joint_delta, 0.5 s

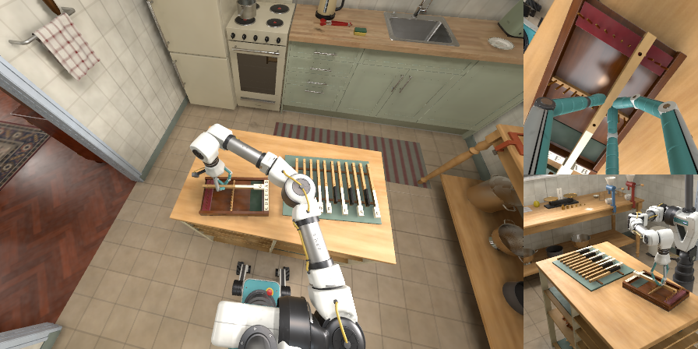R joints 107 -12 -87 53 -85 100 -120, 544 232 91, -3 -6 -100, 100 9 -4, 6, tips 0 -14 199, 4 6 197, -4 6 197. Torso joints 226. Base. Camera 185 7 909, 47 5 -88, 10 -99 0

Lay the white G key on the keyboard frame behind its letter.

R494496497499497492504509t500522492i482485490m518485490 B500500500
